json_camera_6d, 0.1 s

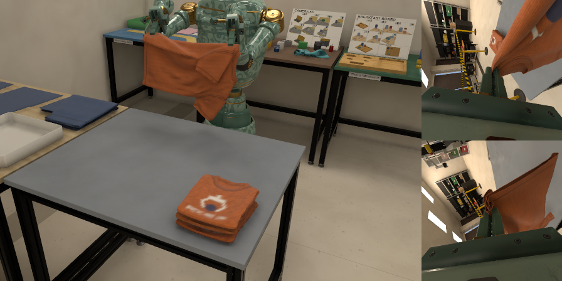R -239 -443 1559, -13 78 -61, 16 62 77, 4. L 77 -366 1432, -13 79 -60, 16 62 77, 4. Base. Camera 686, 3 -89 -45
{"right": {"position": [-0.239, -0.443, 1.559], "rotation": [-0.977, -0.003, 0.211, 0.163, 0.621, 0.766], "gripper": 0.004}, "left": {"position": [0.077, -0.366, 1.432], "rotation": [-0.979, -0.004, 0.205, 0.158, 0.618, 0.770], "gripper": 0.004}, "base": [0.000, 0.000, 0.000]}

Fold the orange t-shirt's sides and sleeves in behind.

{"right": {"position": [-0.258, -0.448, 1.567], "rotation": [-0.977, -0.002, 0.213, 0.167, 0.611, 0.774], "gripper": 0.003}, "left": {"position": [0.060, -0.370, 1.438], "rotation": [-0.978, -0.002, 0.207, 0.163, 0.607, 0.778], "gripper": 0.000}, "base": [0.000, 0.000, 0.000]}
